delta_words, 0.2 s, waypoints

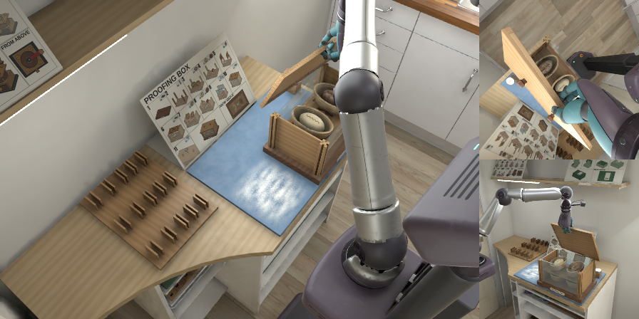R 235 873 1008, -64 70 32, 59 71 -37, 0, tips 19 43 123, 20 60 122, 3 56 120, -10 40 66, -22 39 60. Base. Camera 1283, -1 82 57, 100 1 0

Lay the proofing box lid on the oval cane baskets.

R left 1 near 1 tipleft 1t500524488i500488496m501492495r500500499l500500500 B500499500
